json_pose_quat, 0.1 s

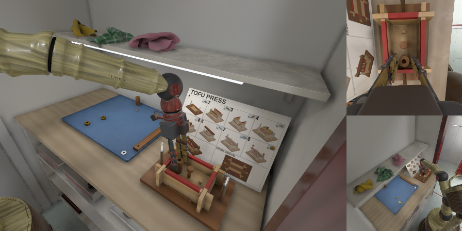R 621 -314 100, 5 -21 -98, -98 -19 0, 41. Base. Camera 278 -572 554, 64 56 -52, 69 -72 6
{"arm": {"position": [0.621, -0.314, 0.100], "rotation": [0.065, 0.768, -0.631, 0.083], "gripper": 0.041}, "base": [0.000, 0.000, 0.000]}

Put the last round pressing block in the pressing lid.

{"arm": {"position": [0.621, -0.315, 0.113]}}
